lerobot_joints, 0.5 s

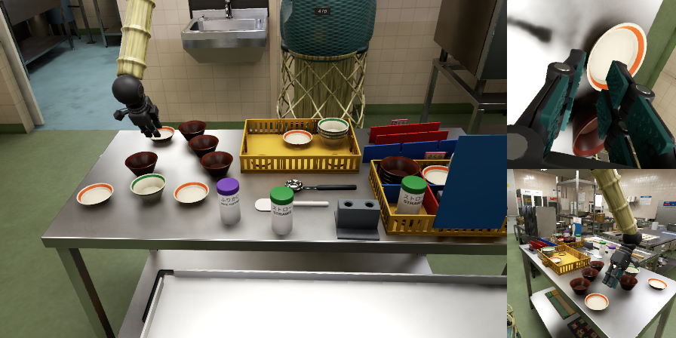R joints 115 29 4 79 -33 -68 -98, 690 -526 83, -52 -8 -85, -84 -14 53, 23. Torso joints 756. Base. Camera 1757 103 697, -80 -21 -56, -22 97 -4
{"j1.pos": 115.1, "j2.pos": 29.0, "j3.pos": 3.9, "j4.pos": 78.8, "j5.pos": -33.4, "j6.pos": -68.4, "j7.pos": -98.2, "grip.pos": 21, "t1.pos": 756.4, "forward.pos": 0.0, "left.pos": 0.0, "turn_left.pos": 0.0}

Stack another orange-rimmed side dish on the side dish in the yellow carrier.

{"j1.pos": 114.5, "j2.pos": 29.2, "j3.pos": 3.7, "j4.pos": 78.6, "j5.pos": -33.7, "j6.pos": -68.0, "j7.pos": -98.3, "grip.pos": 21, "t1.pos": 756.4, "forward.pos": 0.2, "left.pos": 0.0, "turn_left.pos": 0.0}
